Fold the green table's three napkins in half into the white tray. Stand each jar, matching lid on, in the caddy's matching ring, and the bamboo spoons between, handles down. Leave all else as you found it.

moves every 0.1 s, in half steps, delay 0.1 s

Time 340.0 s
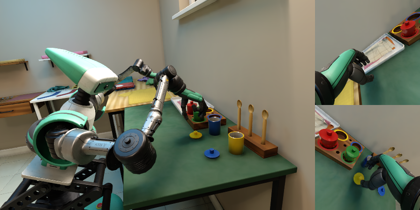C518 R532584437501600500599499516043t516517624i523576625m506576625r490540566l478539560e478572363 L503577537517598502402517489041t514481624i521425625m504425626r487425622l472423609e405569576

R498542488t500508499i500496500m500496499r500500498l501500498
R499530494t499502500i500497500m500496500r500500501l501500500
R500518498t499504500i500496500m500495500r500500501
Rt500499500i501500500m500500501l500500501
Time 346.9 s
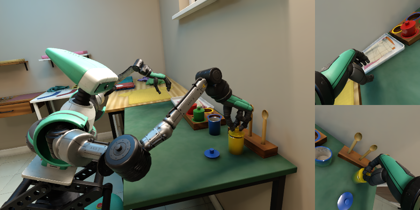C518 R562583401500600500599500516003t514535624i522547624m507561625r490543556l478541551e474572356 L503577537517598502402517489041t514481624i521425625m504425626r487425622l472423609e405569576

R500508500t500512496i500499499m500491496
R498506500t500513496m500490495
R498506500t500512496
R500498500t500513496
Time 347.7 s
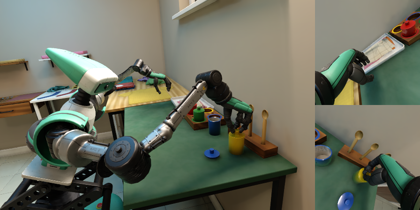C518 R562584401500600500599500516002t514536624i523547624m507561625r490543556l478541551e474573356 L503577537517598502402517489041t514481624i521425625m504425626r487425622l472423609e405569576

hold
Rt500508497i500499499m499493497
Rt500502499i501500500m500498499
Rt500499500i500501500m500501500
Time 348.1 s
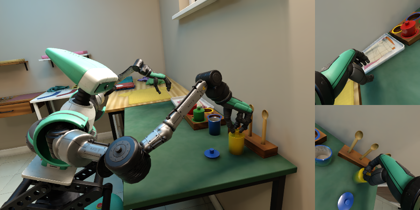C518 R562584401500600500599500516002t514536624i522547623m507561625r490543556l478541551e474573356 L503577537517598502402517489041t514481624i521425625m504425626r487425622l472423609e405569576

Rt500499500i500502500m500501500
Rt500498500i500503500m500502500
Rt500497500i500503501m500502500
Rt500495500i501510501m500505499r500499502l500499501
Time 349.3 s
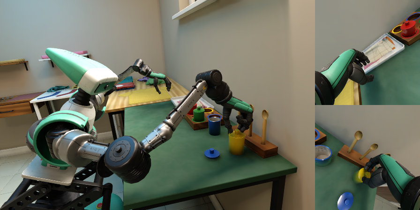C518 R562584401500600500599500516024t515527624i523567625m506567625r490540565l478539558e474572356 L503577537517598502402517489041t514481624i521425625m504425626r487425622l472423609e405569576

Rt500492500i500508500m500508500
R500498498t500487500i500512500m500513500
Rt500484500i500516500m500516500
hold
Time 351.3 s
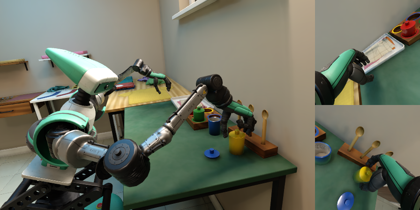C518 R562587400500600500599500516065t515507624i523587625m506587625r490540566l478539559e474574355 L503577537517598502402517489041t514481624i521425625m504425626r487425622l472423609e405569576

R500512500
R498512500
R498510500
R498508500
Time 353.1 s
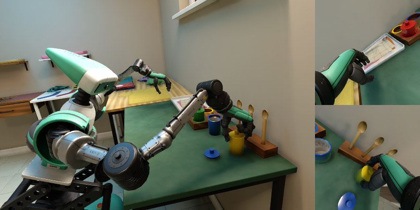C518 R562591400500600500599500516048t515514624i524576625m506577625r490540566l478539559e473576354 L503577537517598502402517489041t514481624i521425625m504425626r487425622l472423609e405569576

Rt502521497i499492499m500492498
Rt501521497i499490499m500490498r500500497
Ri499489499m499489498r500500497l500500498
Rl500500498
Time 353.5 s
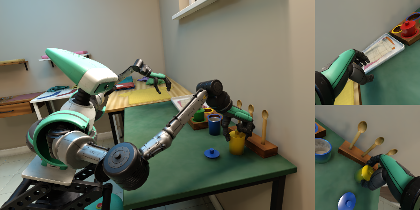C518 R562591400500600500599500516045t515517624i523577625m507578625r490540563l479539556e473576354 L503577537517598502402517489041t514481624i521425625m504425626r487425622l472423609e405569576

Ri499489498r500500497l500501498
R498498500
R498492500t502520496r500501497l500501498
R498480500
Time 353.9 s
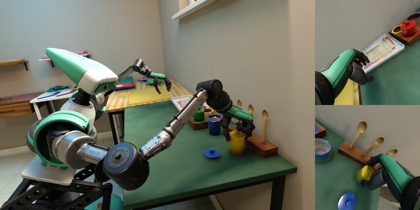C518 R562591400500600500599500516044t515517625i523576625m506577625r490540559l479540554e473576354 L503577537517598502402517489041t514481624i521425625m504425626r487425622l472423609e405569576

R496462501
R492444503m500490497r499501498l500501498
R486432512
R481430523
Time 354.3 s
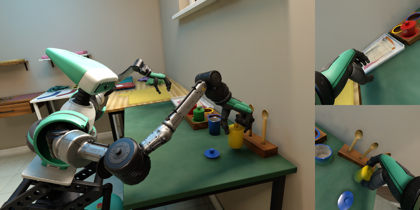C518 R561582401500600500599500516044t515517625i523576625m506577625r490541557l478541552e474573355 L503577537517598502402517489041t514481624i521425625m504425626r487425622l472423609e405569576

R481444533r500502499
R484462543e509476521
R488478554
R487486563
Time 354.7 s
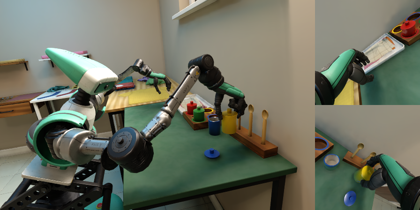C518 R558572408500600500599500516044t515517625i523576625m506577625r490543556l478542551e476568359 L503577537517598502402517489041t514481624i521425625m504425626r487425622l472423609e405569576

R486494571
R487496575
R489496574
R494496570
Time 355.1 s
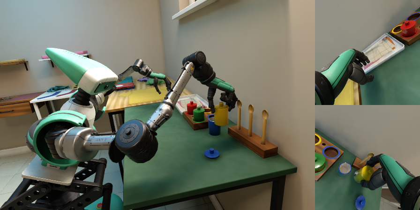C518 R555571423500600500599500516044t515517625i523576625m506577625r490543556l478542551e479566367 L503577537517598502402517489041t514481624i521425625m504425626r487425622l472423609e405569576

R510498565
R524500565
R530500566e512478565
R530500566
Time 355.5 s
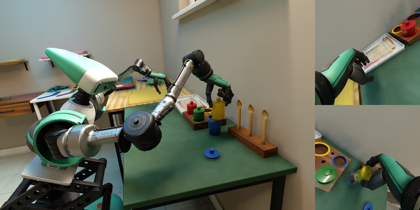C518 R558571438499600500599501516044t515517625i523576625m506577625r490543556l478542551e483564378 L503577537517598502402517489041t514481624i521425625m504425626r487425622l472423609e405569576

R520502566
R508506568t500521496
R502510566
R498512569
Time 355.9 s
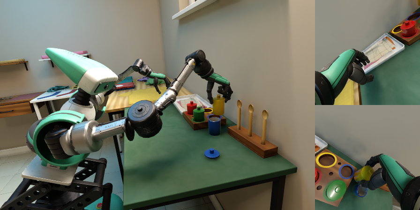C518 R562573452499600500599501516044t515517625i523576625m506577625r490543556l478542551e484561392 L503577537517598502402517489041t514481624i521425625m504425626r487425622l472423609e405569576

R494514568
R490512568
R488510569
R488510569
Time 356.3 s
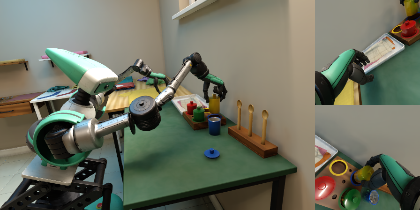C518 R561576466500600500599500516044t514517624i523576625m506577625r490543556l478542551e484560404 L503577537517598502402517489041t514481624i521425625m504425626r487425622l472423609e405569576

R488510569
R487512565e482484553
R489510560e477478550
R491506548t502521496e479482548
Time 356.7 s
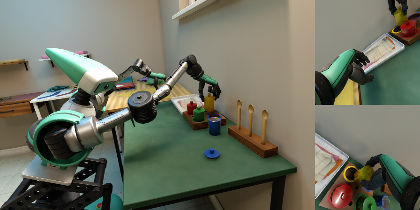C518 R559579481500600500599500516044t514517624i523576625m506577625r490543556l478542551e481559416 L503577537517598502402517489041t514481624i521425625m504425626r487425622l472423609e405569576

R493504533e483490537
R497502519e489492520
R497498509e495496509
hold
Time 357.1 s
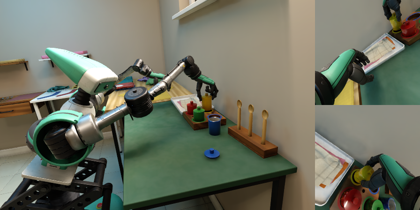C518 R558580487500600500599500516044t514517624i523576625m506577625r490543556l478542551e477556424 L503577537517598502402517489041t514481624i521425625m504425626r487425622l472423609e405569576

hold
hold
hold
R500498498500498500500
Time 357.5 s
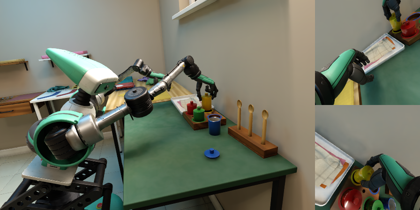C518 R558580487500600500599500516044t514517624i523576625m506577625r490543556l478542551e477556424 L503577537517598502402517489041t514481624i521425625m504425626r487425622l472423609e405569576

R500500500500494500500
R500500500500486500500e504496487
R498500498500478500500t503521496
R498500498500474500500e506494471
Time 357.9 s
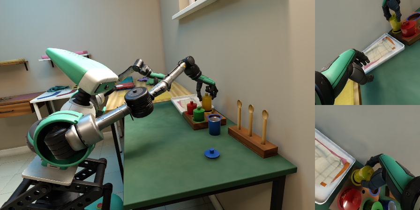C518 R558580487500600500597500523044t514517624i523576625m506577625r490543556l478542551e477556423 L503577537517598502402517489041t514481624i521425625m504425626r487425622l472423609e405569576

R498502498500472500500
R500500500500472500500
R500502500502470500500e508500485
R500500500502472500500
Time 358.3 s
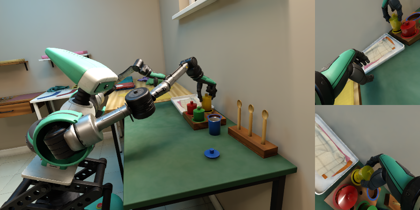C518 R558581488500600500590500543044t515517625i523576625m506577625r490543556l478542551e479555419 L503577537517598502402517489041t514481624i521425625m504425626r487425622l472423609e405569576

R500498498500476500500
R498498498500482500500
R498500500500490500500
R500498500500496500500
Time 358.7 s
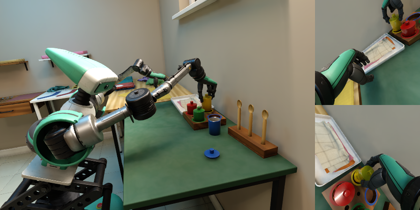C518 R558581487500600500582500557044t515517625i523576625m506577625r490543556l478542551e480556417 L503577537517598502402517489041t514481624i521425625m504425626r487425622l472423609e405569576

hold
hold
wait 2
R498498498
R496500499t501521495m501491498
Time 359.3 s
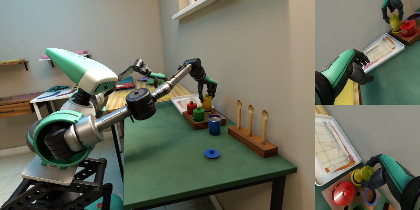C518 R558581487500600500582500557044t515517625i523576625m506577625r490543556l478542551e480556417 L503577537517598502402517489041t514481624i521425625m504425626r487425622l472423609e405569576

R495504497
R497506496
R498508498
R500510500
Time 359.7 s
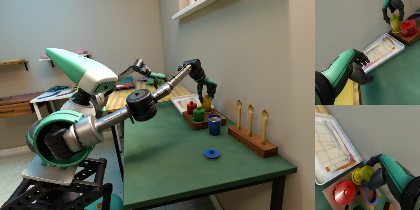C518 R557582487500600500582500557044t515517624i524576625m507577625r490543556l478542551e480556415 L503577537517598502402517489041t514481624i521425625m504425626r487425622l472423609e405569576

R500510500
R500510498
R498510498
R498510500
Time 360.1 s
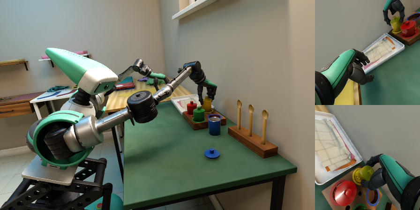C518 R558585487500600500582500557044t515517624i524576625m507577625r490543556l478542551e481558414 L503577537517598502402517489041t514481624i521425625m504425626r487425622l472423609e405569576

R498508500
R498508500
R500508500
R500508500
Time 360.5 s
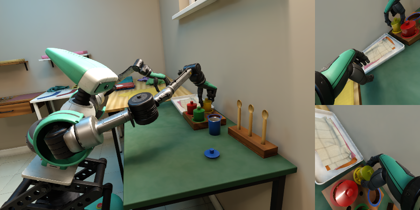C518 R557587487500600500582500557044t515517624i524576625m507577625r490543556l478542551e482559413 L503577537517598502402517489041t514481624i521425625m504425626r487425622l472423609e405569576

R500506498
R498506498
R500498500
hold
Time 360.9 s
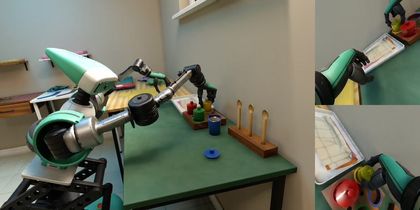C518 R557588487501600500582500557044t515517624i524576625m507578625r490543556l478542551e482560412 L503576537517598502402517489041t514481624i521425625m504425626r487425622l472423609e405569576

hold
Rt503520496
hold
hold
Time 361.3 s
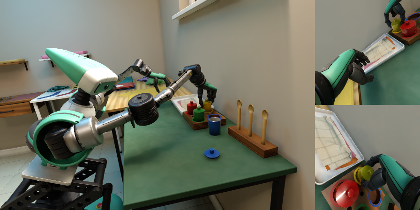C518 R557588487500600500582500557044t515517624i524576625m507578625r490543556l478542551e482560413 L503577537517598502402517489041t514481624i521425625m504425626r487425622l472423609e405569576

Rt501515498i499492499m499492499
Rt500505500i500497500m500497500
Rt499500500i500501500m500501500
Rt500499500i500502500m500502500
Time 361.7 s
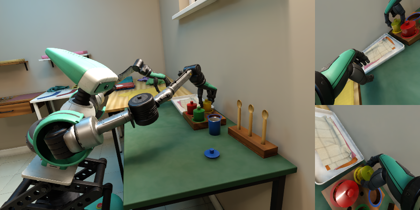C518 R557588487500600500582500557045t516516624i524576625m507577626r490543556l478542551e482559413 L503577537517598502402517489041t514481624i521425625m504425626r487425622l472423609e405569576

Rt500499500i500502500m500503500
Rt500498500i500502500m500503500
Rt500494500i500505500m500505500r500499501l500499501
Ri500506500r500499502
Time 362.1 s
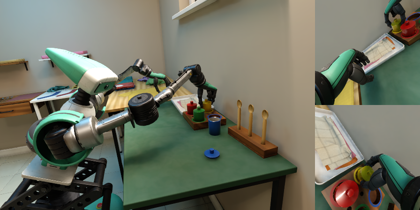C518 R558588487500600500582500557051t515514624i524579625m507581626r490543556l478542551e482559413 L503577537517598502402517489041t514481624i521425625m504425626r487425622l472423609e405569576

Rr500498506l501498505
Rr500499504l501499504
Rr500499507l501498504
Rr500499505l500500504
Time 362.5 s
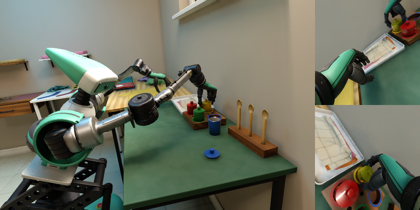C518 R558588487500600500582500557060t515509624i524584625m507584626r490541561l479540555e482559413 L503577537517598502402517489041t514481624i521425625m504425626r487425622l472423609e405569576

Rl500500504
hold
Rr500500501
hold
R498492498
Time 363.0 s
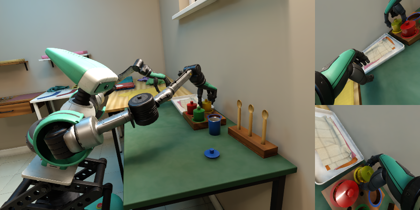C518 R557588487500600500582500557060t515509624i524585625m507584626r490540566l478539560e482559413 L503577537517598502402517489041t514481624i521425625m504425626r487425622l472423609e405569576

R498480498
R498462500
R498450498t500501500m499499500
R494446485500502500500t500505500i500498500m499497499r500500499l501500499
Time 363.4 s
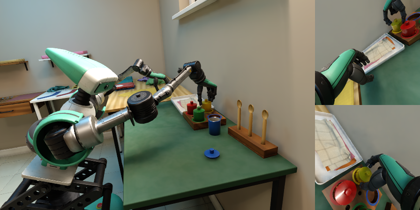C518 R557583487500600500582500557060t515509624i524585625m507584626r490540566l478539560e481558414 L503577537517598502402517489041t514481624i521425625m504425626r487425622l472423609e405569576

R491452465500504500500t500502500m500497500r499500500l501500500e501472464
R486468446500508500500t500504500m500498500r499500500
R480488434500514500500t500509499i499495499m500495499r500500498l500500498
R477498425500516502500t499500500i499500500m500499500r501500500l500499500
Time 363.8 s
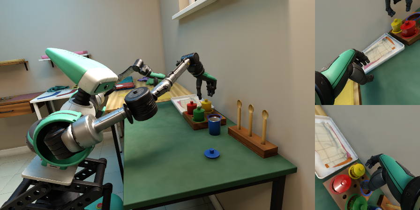C518 R555574479500600500584500553054t515512624i524583625m506581625r490540566l479539559e481553408 L503577537517598502402517489041t514481624i521425625m504425626r487425622l472423609e405569576

R476500419500516502500t500505500i500496500m500496500l500500499
R475498417500514502500t500499500m500499500l500500501
R475500417500514502500t500504500i500497500
R478500420498514500500t500510499i500495500m500496499r499500498l500500499e487500425
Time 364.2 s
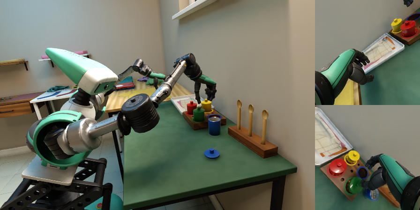C518 R550574462500600501590499544046t515517624i524579625m506578625r491540566l479539559e482553387 L503577537517598502402517489041t514481624i521425625m504425626r487425622l472423609e405569576

R478502422498514500500t500502500i500496500m500497500r499500501l500500501e484496432
R477504425498512502500t500503500r499500500l501500500
R477508425500512502500t500498501r500500501l500500501
R479508424500512502500t500502500i500499500
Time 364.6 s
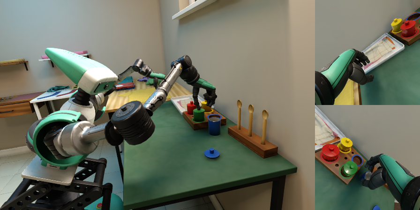C518 R545575446500600500594500535038t515521624i524575625m506575625r490540566l479539559e479554371 L503577537517598502402517489041t514481624i521425625m504425626r487425622l472423609e405569576

R479510424500512502500t500508498i500495499m500497499r500500498l500500498
R479512426500512500500t500501500i500499500m500500501r500500501l501500500
R483514426498512500500t500505499i500497500m500497500r500500499l501500499e467506444
R487514425498510502500t500497501i500500501m500499501r500500501l500500501
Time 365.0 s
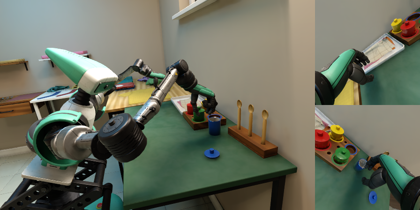C518 R540578430501600501597499526033t515525624i524572625m506574625r490540565l479539559e473557358 L503577537517598502402517489041t514481624i521425625m504425626r487425622l472423609e405569576

R491514425500510502500t500501500i500499500m500499500l500500501
R493518424500508500500t500507499i500496499m500496499r500500499l500500499
R496520422500506500500t500501501i500497500m500496500r500500501l500500501
R499524425498506500500t500502500i500498500m500498500r500501500l501500500
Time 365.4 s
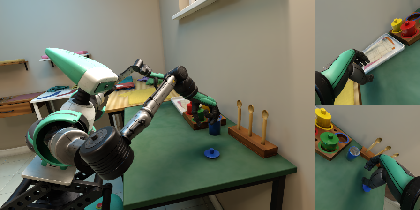C518 R538581414500600501598499519027t515528623i524569625m506571625r490540565l478539559e465560347 L503577537517598502402517489041t514481624i521425625m504425626r487425622l472423609e405569576

R500528431500506500500t500497501m500500501r500500501
R502536447m500499500
R504538461500502502500
R503532477t500499500
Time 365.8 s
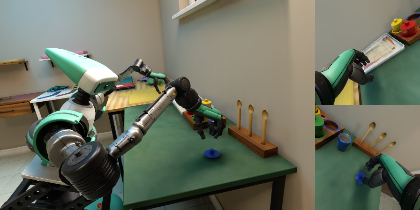C518 R539588400500600501599500516027t515526624i524568625m506569625r490540566l479539559e458565338 L503577537517598502402517489041t514481624i521425625m504425626r487425622l472423609e405569576

R500522486
R499510494
R500504498
hold
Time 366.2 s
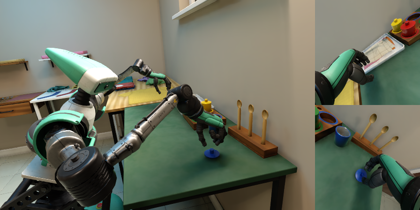C518 R539592398500600500599500516027t515526624i524568625m506568625r490540566l479539559e456567337 L503577537517598502402517489041t514481624i521425625m504425626r487425622l472423609e405569576

hold
R500506500i500499500m500499500
R502514498t500504499m500498500
R501520496t500501500m500499500
